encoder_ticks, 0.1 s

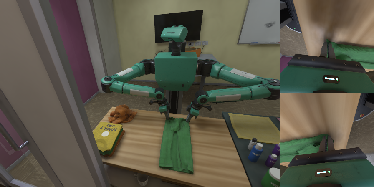R joints 87 32 -102 128 -103 64 7, 393 -19 818, -1 31 -95, -100 -1 1, 6. L joints 83 51 -99 134 -101 64 -6, 394 119 818, 0 -32 -95, 100 0 0, 5. Torso joints 542. Base. Camera 1184 41 1458, -83 -28 -48, -28 96 -7
3034,2418,891,3509,880,2771,2130,6,2998,2627,919,3573,897,2779,1975,5,542,0,0,2048

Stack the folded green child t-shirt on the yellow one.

3031,2423,893,3530,866,2771,2155,7,3000,2628,920,3590,890,2788,1992,6,541,0,0,2048
